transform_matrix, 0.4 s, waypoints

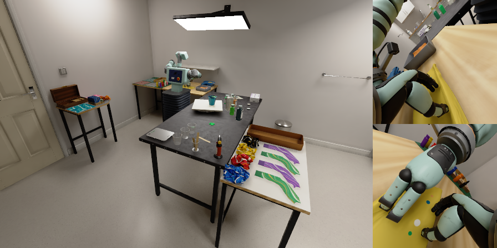R 558 137 800, 0 2 -100, 8 100 2, 40, tips 13 13 104, 18 65 105, 4 65 105. L 479 131 800, 0 -2 -100, -16 99 -2, 40, tips 13 -13 105, 18 -66 105, 4 -66 105. Base. Camera -2154 -1458 1615, 76 46 -45, 52 -86 0
right matrix: -0.997 0.082 0.002 0.558 0.082 0.996 0.020 0.137 0.000 0.020 -1.000 0.800; gripper: 0.040; thumb: 0.013 0.013 0.104; index: 0.018 0.065 0.105; middle: 0.004 0.065 0.105
left matrix: -0.987 -0.163 0.000 0.479 -0.163 0.986 -0.023 0.131 0.004 -0.023 -1.000 0.800; gripper: 0.040; thumb: 0.013 -0.013 0.105; index: 0.018 -0.066 0.105; middle: 0.004 -0.066 0.105
base: 0.000 0.000 0.000

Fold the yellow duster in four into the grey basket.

right matrix: -0.997 0.083 0.003 0.558 0.083 0.996 0.020 0.137 -0.001 0.020 -1.000 0.791; index: 0.018 0.066 0.106; middle: 0.004 0.066 0.105
left matrix: -0.987 -0.163 0.005 0.478 -0.163 0.986 -0.018 0.131 -0.002 -0.019 -1.000 0.790; thumb: 0.013 -0.013 0.104
